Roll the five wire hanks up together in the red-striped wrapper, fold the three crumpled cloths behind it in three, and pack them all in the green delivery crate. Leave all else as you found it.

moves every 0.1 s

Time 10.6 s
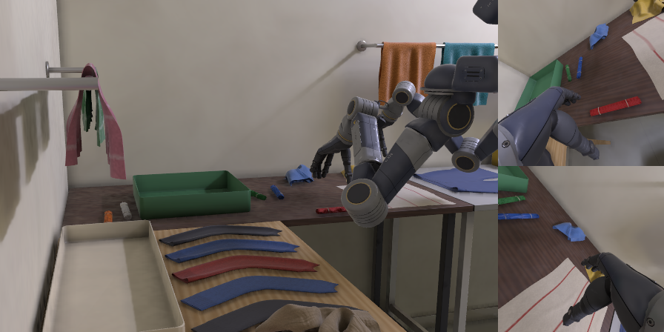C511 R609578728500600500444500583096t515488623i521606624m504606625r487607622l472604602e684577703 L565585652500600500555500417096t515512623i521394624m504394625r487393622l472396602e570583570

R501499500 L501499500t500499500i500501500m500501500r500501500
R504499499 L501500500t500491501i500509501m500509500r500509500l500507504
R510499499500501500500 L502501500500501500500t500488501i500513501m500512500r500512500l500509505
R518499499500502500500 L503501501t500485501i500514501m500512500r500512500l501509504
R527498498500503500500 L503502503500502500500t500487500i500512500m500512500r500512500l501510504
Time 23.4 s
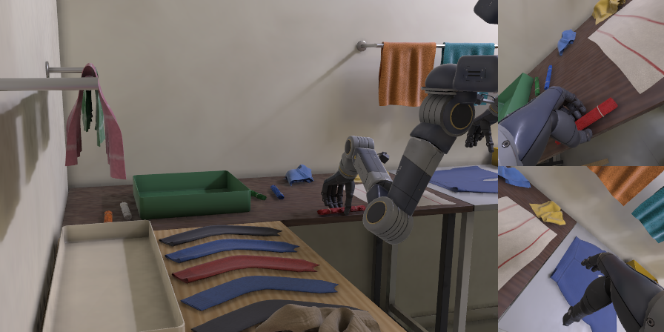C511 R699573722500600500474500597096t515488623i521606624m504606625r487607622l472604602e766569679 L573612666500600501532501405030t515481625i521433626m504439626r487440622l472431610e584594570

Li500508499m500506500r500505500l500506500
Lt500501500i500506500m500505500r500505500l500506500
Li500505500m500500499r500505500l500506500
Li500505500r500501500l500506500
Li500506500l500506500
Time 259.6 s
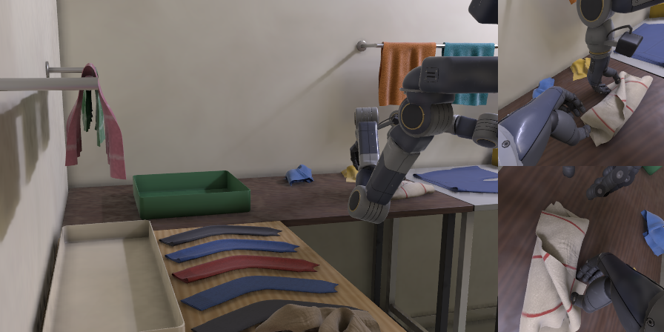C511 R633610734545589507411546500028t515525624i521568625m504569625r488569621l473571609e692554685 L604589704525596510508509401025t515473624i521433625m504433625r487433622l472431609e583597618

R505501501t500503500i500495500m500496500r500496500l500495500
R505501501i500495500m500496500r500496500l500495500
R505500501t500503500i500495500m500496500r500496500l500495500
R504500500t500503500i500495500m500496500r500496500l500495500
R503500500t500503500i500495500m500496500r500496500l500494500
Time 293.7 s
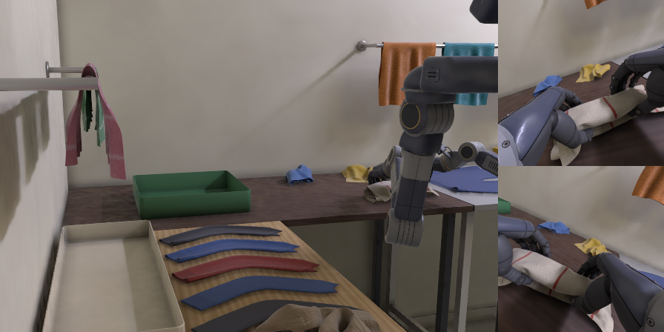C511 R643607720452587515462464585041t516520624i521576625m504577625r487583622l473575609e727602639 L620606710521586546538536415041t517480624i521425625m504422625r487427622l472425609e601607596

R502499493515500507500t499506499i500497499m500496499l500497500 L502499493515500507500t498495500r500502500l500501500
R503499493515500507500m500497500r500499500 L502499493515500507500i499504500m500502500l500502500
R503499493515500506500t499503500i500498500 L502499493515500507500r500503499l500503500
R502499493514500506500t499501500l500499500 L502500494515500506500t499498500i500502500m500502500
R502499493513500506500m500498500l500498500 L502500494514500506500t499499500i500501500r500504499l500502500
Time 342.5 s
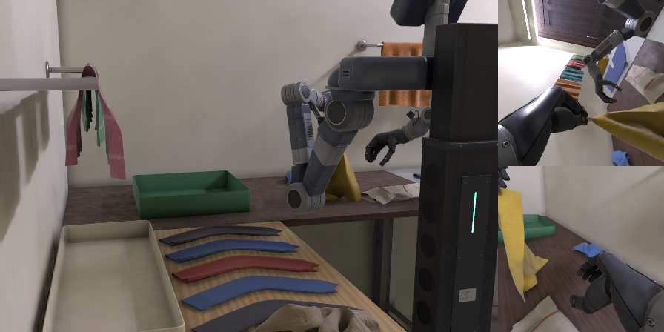C511 R612585727453584475430481569040t515519624i521574626m504574626r487575622l472577609e687598673 L568547696514564575412542480000t514456625i521444627m504453626r487453621l472451609e541597642

R497502486491508503500 L493496500
R498502486491508503500 L494497500
R498502488492507502500 L496497500
R498501489494506502500 L497497499
R499501492496504502500 L497498499
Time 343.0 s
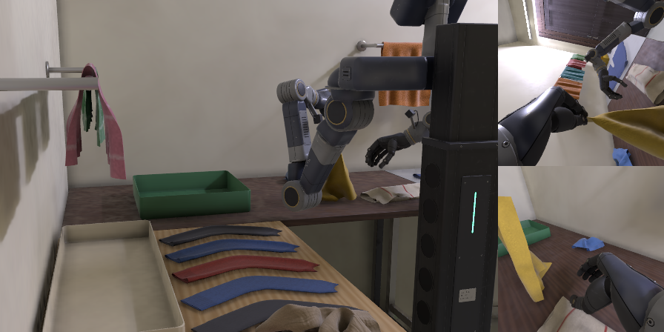C511 R610586720445578470441490580040t515519624i521574626m504574626r487575622l472577609e683602665 L565545696514564575412542480000t514456625i521444627m504453626r487453621l472451609e539596644

R500500495497502501500
hold
R500499499
R500500499
L500499499
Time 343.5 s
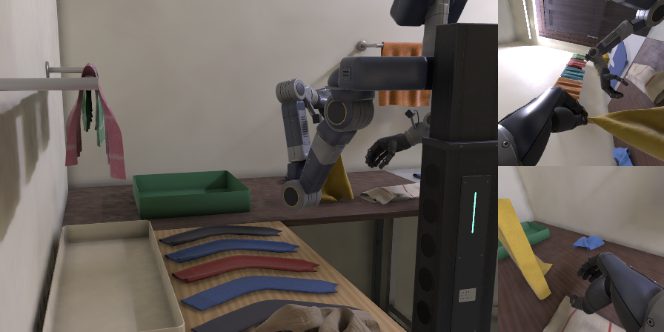C511 R610587719444576468443491582040t515519624i521574626m504574626r487575622l472577609e683602664 L565545696514564575412542480000t514456625i521444627m504453626r487453621l472451609e539596644

hold
hold
hold
hold
hold
hold
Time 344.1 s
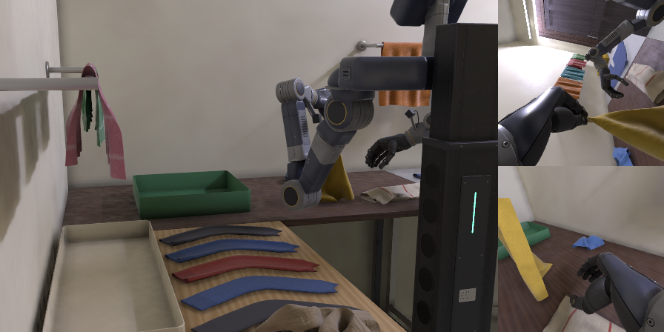C511 R610587719444576468443491582040t515519624i521574626m504574626r487575622l472577609e683602664 L564545696514564575412542480000t514456625i521444627m504453626r487453621l472451609e539596644

hold
hold
hold
hold
hold
hold
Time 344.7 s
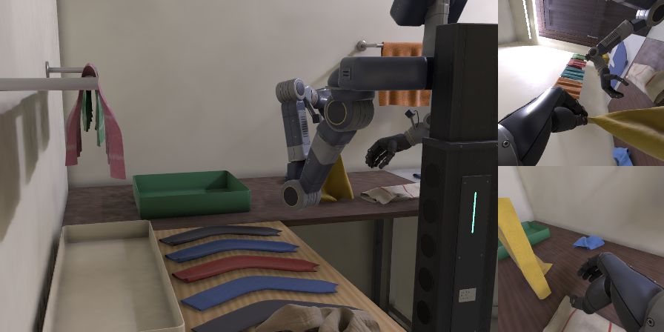C511 R610587719444576469443491582040t515519624i521574626m504574626r487575622l472577609e683602664 L564545696514564575412542480000t514456625i521444627m504453626r487453621l472451609e539596644

R499499500500499499500
R497500501500497499500
R494500502499494497500
R492501503499492496500
R490501504499489495500
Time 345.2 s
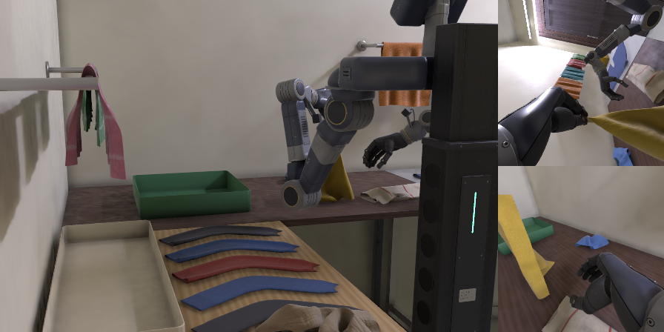C511 R608587720448578464437494578040t515519624i521574626m504574626r487575622l472577609e684599670 L564545696514564575412542480000t514456625i521444627m504453626r487453621l472451609e539596644

R488502504499487494500e504482532
R487501505499487494500
R487501505499487494500
R487501505499487493500
R487502505499487493500
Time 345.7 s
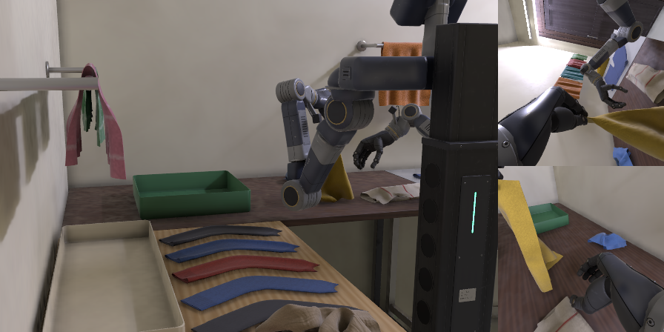C511 R602588722468582452420504560040t515519624i521574626m504574626r487575622l472577609e683589687 L564545696514564575412542480000t514456625i521444627m504453626r487453621l472451609e539596644

R487502504499487494500
R487502502498488495500
R487503499498489495500
R487505496498490495500
R488507494498490495500
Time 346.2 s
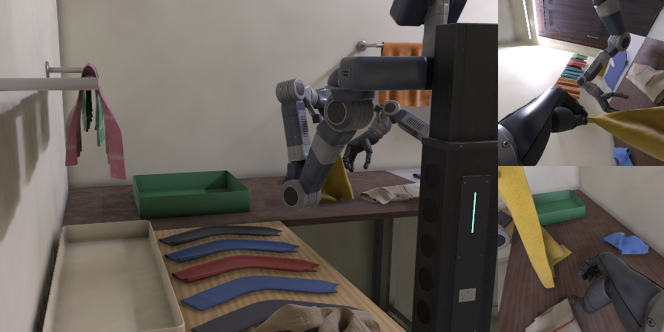C511 R595590723491582444409516538040t515519624i521574626m504574626r487575622l472577609e676580698 L564545696514564575412542480000t514456625i521444627m504453626r487453621l472451609e539596644

R489508492497491495500
R489508491497492496500
R489507491497492496500
R489508491497491496500
R488508490497491496500
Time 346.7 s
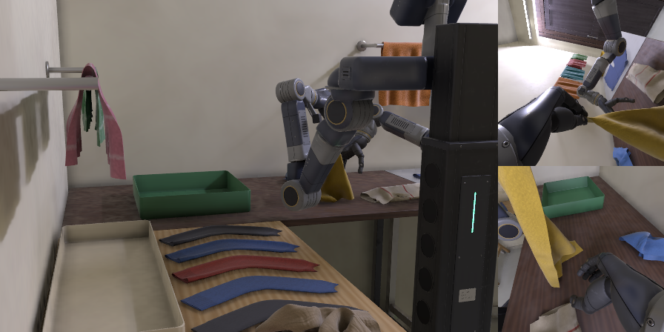C511 R589594719506579439406525523040t515519624i521574626m504574626r487575622l472577609e667576702 L564545696514564575412542480000t514456625i521444627m504453626r487453621l472451609e539596644

R488508490497492495500
R489507491497492495500
R491506492498493497500
R492506493498494498500
R495504495499496498500
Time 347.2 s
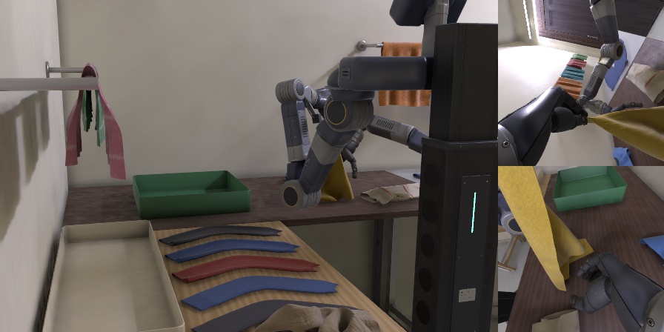C511 R584599714523574437406534506040t515519624i521574626m504574626r487575622l472577609e658572704 L564545696514564575412542480000t514456625i521444627m504453626r487453621l472451609e539596644

R497502496499497498500
hold
hold
hold
hold
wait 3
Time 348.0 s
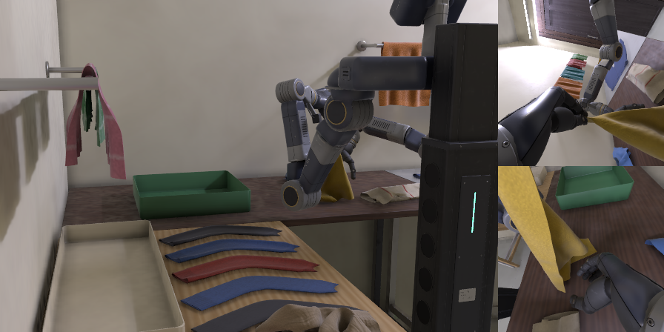C511 R583599713526573437407536503040t515519624i521574626m504574626r487575622l472577609e656571704 L564545696514564575412542480000t514456625i521444627m504453626r487453621l472451609e539596644

R502500498
R503501496
R504502494
R504502492
R505503490e508505498
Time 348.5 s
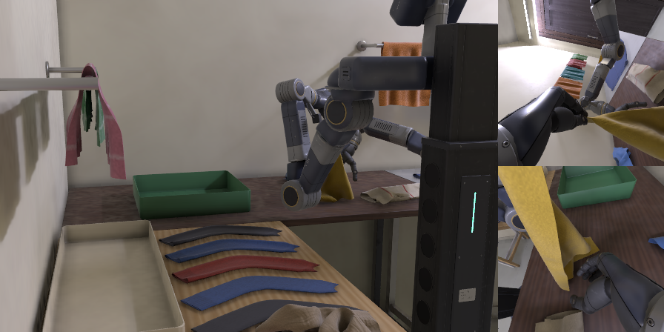C511 R584600711526573437407535503040t515519624i521574626m504574626r487575622l472577609e658573703 L564545696514564575412542480000t514456625i521444627m504453626r487453621l472451609e539596644

R505503488
R504503488
R503503489
R503503490
R502502490
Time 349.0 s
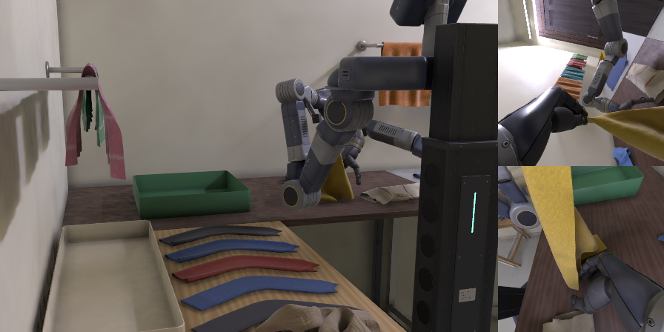C511 R586602705526573437407535503040t515519624i521574626m504574626r487575622l472577609e662577701 L564545696514564575412542480000t514456625i521444627m504453626r487453621l472451609e539596644

R501502492
R501502493
R501501495
R501500496
hold
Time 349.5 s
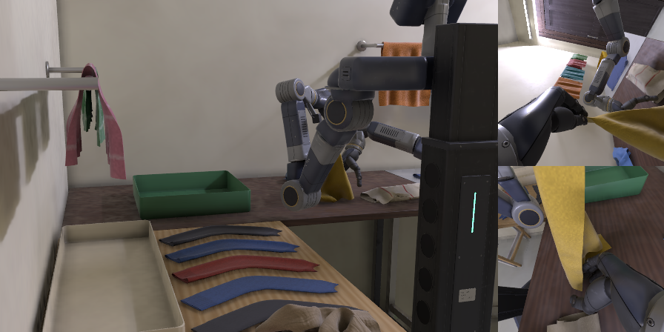C511 R586603702526573437407535503040t515519624i521574626m504574626r487575622l472577609e662579700 L564545696514564575412542480000t514456625i521444627m504453626r487453621l472451609e539596644

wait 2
Rt500506500i500494500m500494500r500494500l500494500
hold
Rt500505500i500494500m500494500r500494500l500494500
Rt500504500i500494500m500494500r500494500l500495500
Rt500504500i500494500m500494500r500494500l500495500
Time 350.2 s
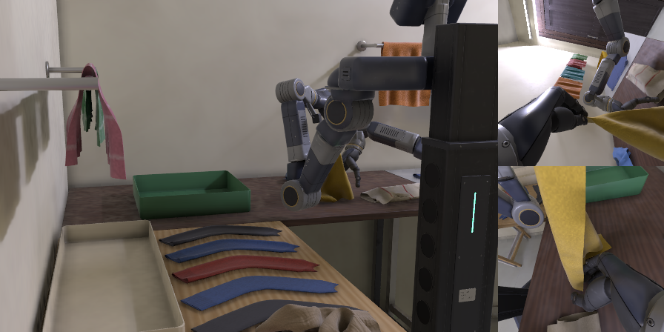C511 R586603702526573437407536503028t515525624i521568626m504567626r487569622l472570609e662579700 L564545696514564575412542480000t514456625i521444627m504453626r487453621l472451609e539596644

Rt500504500i500494500m500494500r500494500l500495500
Rt500505500i500494500m500494500r500494500l500495500
Rt500505500i500494500m500494500r500494500l500495500
Rt500505500i500494500m500494500r500494499l500495500
Rt500505500i500494500m500494500r500494499l500495500
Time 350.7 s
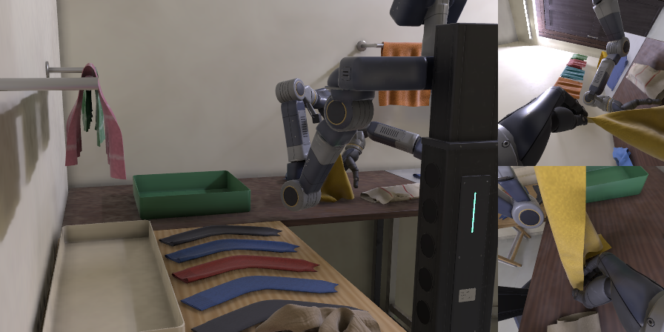C511 R586603702526573437407536503011t515532625i521558626m504558626r487559622l472562609e662579700 L564545696514564575412542480000t514456625i521444627m504453626r487453621l472451609e539596644

Rt500505500i500493500m500494500r500494500l500495500
Rt500505500i500493499m500494499r500495500l500495500
Rt500505500i500497499m500497499l500495500
Rt500506500i500495499m500495500r500495500l500495500
Rt500507500l500495500
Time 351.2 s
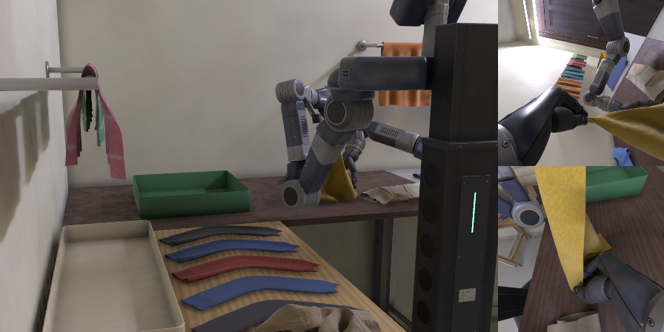C511 R586603702526573437407536503000t515538625i521552626m504550625r487551621l472554609e662579700 L564545696514564575412542480000t514456625i521444627m504453626r487453621l472451609e539596644

Rt500508499l500496500
Rt501511497m500497498
Rt502518494i498491497m501495497
Rt502523491i498488496m501493496l500499500
hold
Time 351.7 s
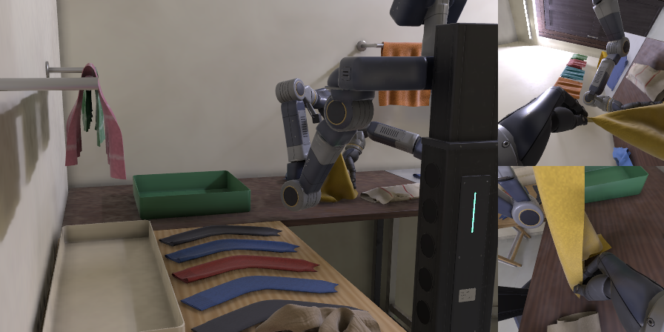C511 R586603702526573437407536503000t515539626i521550626m504549627r487547622l472549609e662579700 L564545696514564575412542480000t514456625i521444627m504453626r487453621l472451609e539596644

hold
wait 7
R500498504502500501500
R499497508504499502500
R498495511504498502500 L502500498500499501500
R497495512505498502500
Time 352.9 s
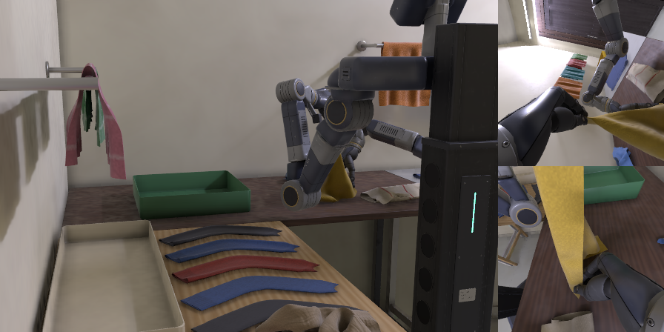C511 R585602706525576440406533503000t514539626i522550625m504549626r487547622l472549609e662577701 L564545696513564575411542480000t514456625i521444627m504453626r487453621l472451609e539596644

R496494513506499503500 L501500498500500501500
R496493514506499503500 L501500498
R496491515506498503500 L502500497500500501500e497499498
R495491516507498503500 Le494499496
R495491516508498504500 L501499498500500501500
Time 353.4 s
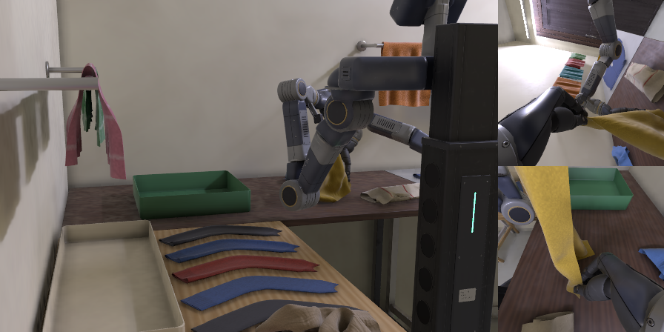C511 R583599713523583449404529504000t514539626i522550625m504549626r487547622l472549609e660572704 L565545695512565575411541480000t514456625i521444627m504453626r487453621l472451609e537596643

R495491517508497504500 L501500497500500501500e495498497
R495490518508497504500 L502500497500500502500e496499497
R494490519509498504500 L502500497e498499499
R494489519509498504500i498489496 L502500497499499501500e499499500
R494488519509497504500 L502500497499499501500
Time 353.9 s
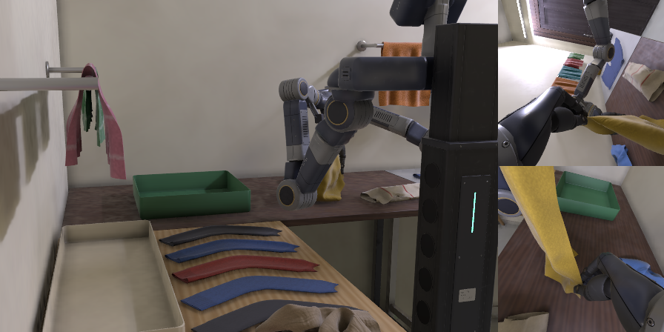C511 R579594725518592465402520503000t514539626i521550626m504549626r487547622l472549609e657566707 L565546694510566575410538479000t514456625i521444627m504453626r487453621l472451609e536595642

R493486518509497505500 L502500497500500502500
R493485517510497505500 L502500497
R492482517510497505500 L502500498500500501500
R492481517510497505500 L502500497499500501500e495499498
R492481515510497505500 L502500497499500502500e492498496
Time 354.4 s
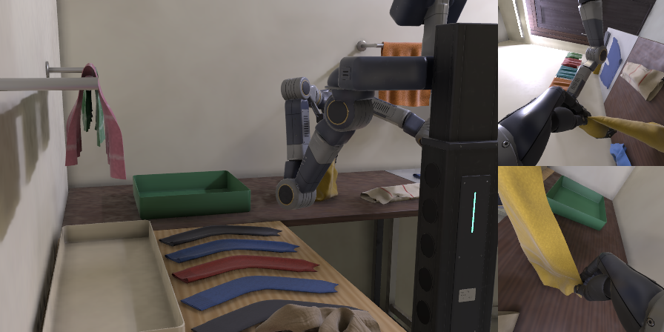C511 R574586736511598483401511500000t514540625i520550626m504549626r487547622l472549609e655560709 L566546693508566574409536478000t514456625i521444627m504453626r487453621l472451609e534594642

R491480514510497505500 L502500497500499502500e493498496
R491478513510497505500 L502500497e496499498
R491477511510497505500 L502500497500500501500e498500500
R491477510510497504500 L502500497500500502500e499499501
R492477509510497504500 L502500497e499499500
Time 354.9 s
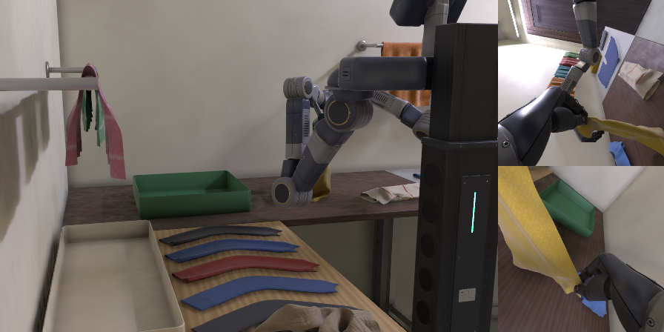C511 R569575743503600500400503496000t514540625i520550626m504549626r487547622l472549609e653553711 L566547692506567574409533477000t514456625i521444627m504453626r487453621l472451609e532594641

R492476507510497505500 L502500497500500501500e498499498
R491475505510498505500 L502500497499500502500e494498498
R492476503509498505500 L502500497e493497497
R492476502509497505500 L502500497500499501500e494498496
R492476501509497504500 L502500497500500501500
